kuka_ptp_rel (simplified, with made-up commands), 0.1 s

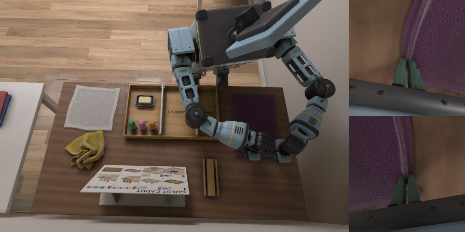R joints 112 3 -87 67 81 -88 -16, 572 17 17, 2 -1 -100, 98 -20 2, 6. L joints 114 26 -90 75 85 -85 -52, 608 156 16, 2 0 -100, -98 20 -2, 6. Torso joints 370. Base. Camera 764 -419 1157, -38 8 -92, 18 98 1

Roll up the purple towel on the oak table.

R: PTP_REL {A1 0.55, A2 0.66, A3 -0.81, A4 3.38, A5 -2.28, A6 0.41, A7 2.91}
R: GRIP(7.0)
L: PTP_REL {A1 0.06, A2 2.06, A3 0.19, A4 4.10, A5 -2.07, A6 1.89, A7 2.48}
L: GRIP(7.0)
